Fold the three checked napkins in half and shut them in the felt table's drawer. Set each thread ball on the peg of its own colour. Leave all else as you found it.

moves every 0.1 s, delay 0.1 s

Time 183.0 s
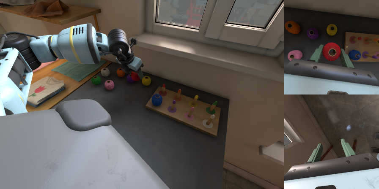C546 R597656193535588533437548439061e595555121 L495599378528590532575500434053e406548338 E546546

L531500497501513499500e522501510
L531500496500513499500e521501509
L530500496500513500500
L530499496500513500500
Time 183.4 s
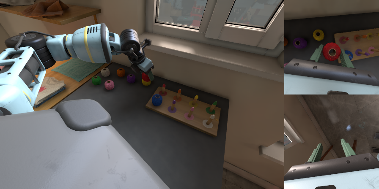C546 R597656193535588533437548439061e595555121 L509599376535590526560500420053e415549342 E546546

L531500496500513500500
L531500496500513500500
L529501496500512499500
L524503497500508499500
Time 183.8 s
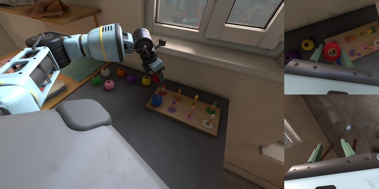C546 R597657193535588533437548439061e595555121 L522599375539590519544500410053e426550345 E546546

L518505498500504500500
L512504499
L507503500
hold
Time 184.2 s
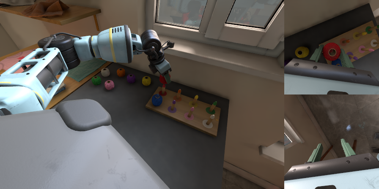C546 R597657193535588533437548439061e595555121 L528601374540590517540500408053e432551346 E546546

hold
hold
L500501500
L500502500
L500502500
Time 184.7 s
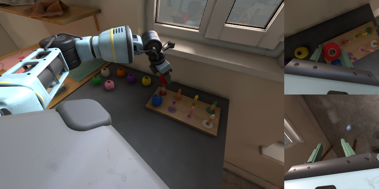C546 R597657193535588533437548439061e595555121 L528602374540590517540500408053e432552346 E546546

L500502500
L499504500
L499505500
L500505500
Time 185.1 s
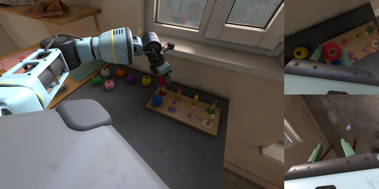C546 R597657193535588533437548439061e595555121 L528603374540590517540500408053e432552346 E546546

L500505500
L500506500
L500506500
L500506500
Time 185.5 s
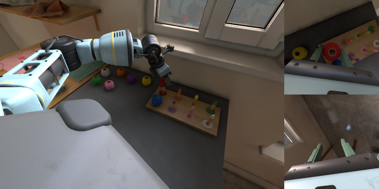C546 R597657193535588533437548439061e595555121 L528606374540590517540500408053e432553346 E546546

L500505500
L500505500
L500505500
L500506500
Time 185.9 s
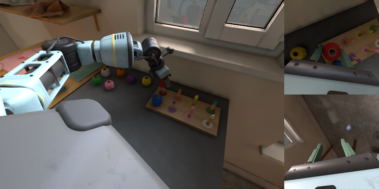C546 R597657193535588533437548439061e595555121 L528608374540590517540500408053e432554346 E546546

L500506500
L500505500
L500505500
L500506500
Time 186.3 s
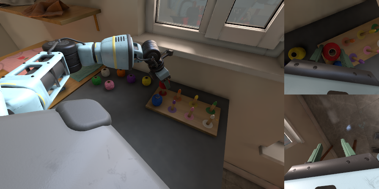C546 R597657193535588533437548439061e595555121 L528611374540590517540500408053e432555346 E546546

L500506500
L500505500
L500505500
L500505500
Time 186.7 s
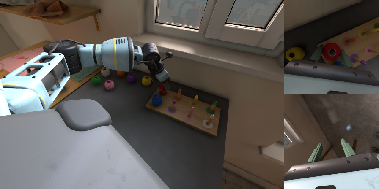C546 R597657193535588533437548439061e595555121 L528613374540590517540500408053e432556346 E546546

L500506500
L500506500
L500506500
L500505500
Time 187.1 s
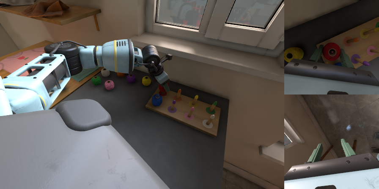C546 R597657193535588533437548439061e595555121 L528616374540590517540500408053e432557346 E546546

L500505500
L500505500
L500506500
L500506500
